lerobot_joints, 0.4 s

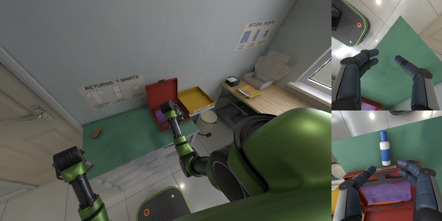R joints 4 13 103 -44 -111 -105, 517 -318 887, 0 0 -100, 11 99 0, 47, tips 0 -33 146, 12 32 147, -12 32 147. L joints 5 -1 129 -18 -91 -158, 464 292 933, 0 0 -100, 83 55 0, 36, tips 0 27 145, 12 -25 146, -12 -26 146. Torso joints 612. Base. Camera 103 -29 1615, 60 -29 -75, -43 -90 0
{"right_j1.pos": 3.8, "right_j2.pos": 12.8, "right_j3.pos": 102.7, "right_j4.pos": -43.5, "right_j5.pos": -111.0, "right_j6.pos": -105.3, "right_grip.pos": 38, "right_thumb_x.pos": 0.0, "right_thumb_y.pos": -32.7, "right_thumb_z.pos": 145.7, "right_index_x.pos": 11.5, "right_index_y.pos": 31.6, "right_index_z.pos": 146.9, "right_middle_x.pos": -11.5, "right_middle_y.pos": 31.9, "right_middle_z.pos": 146.8, "left_j1.pos": 5.0, "left_j2.pos": -0.9, "left_j3.pos": 128.8, "left_j4.pos": -18.0, "left_j5.pos": -91.4, "left_j6.pos": -157.8, "left_grip.pos": 28, "left_thumb_x.pos": 0.0, "left_thumb_y.pos": 26.9, "left_thumb_z.pos": 145.2, "left_index_x.pos": 11.5, "left_index_y.pos": -25.5, "left_index_z.pos": 146.2, "left_middle_x.pos": -11.5, "left_middle_y.pos": -26.1, "left_middle_z.pos": 146.4, "t1.pos": 611.7, "forward.pos": 0.0, "left.pos": 0.0, "turn_left.pos": 0.0}

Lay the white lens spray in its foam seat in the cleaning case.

{"right_j1.pos": 3.6, "right_j2.pos": 12.8, "right_j3.pos": 102.9, "right_j4.pos": -43.6, "right_j5.pos": -111.2, "right_j6.pos": -105.2, "right_grip.pos": 38, "right_thumb_x.pos": 0.0, "right_thumb_y.pos": -32.9, "right_thumb_z.pos": 145.6, "right_index_x.pos": 11.5, "right_index_y.pos": 31.7, "right_index_z.pos": 146.8, "right_middle_x.pos": -11.5, "right_middle_y.pos": 32.0, "right_middle_z.pos": 146.8, "left_j1.pos": 5.3, "left_j2.pos": -1.0, "left_j3.pos": 128.8, "left_j4.pos": -17.8, "left_j5.pos": -91.3, "left_j6.pos": -158.0, "left_grip.pos": 28, "left_thumb_x.pos": 0.0, "left_thumb_y.pos": 26.4, "left_thumb_z.pos": 145.2, "left_index_x.pos": 11.5, "left_index_y.pos": -24.8, "left_index_z.pos": 146.2, "left_middle_x.pos": -11.5, "left_middle_y.pos": -25.9, "left_middle_z.pos": 146.3, "t1.pos": 611.7, "forward.pos": 0.1, "left.pos": -1.5, "turn_left.pos": 0.0}
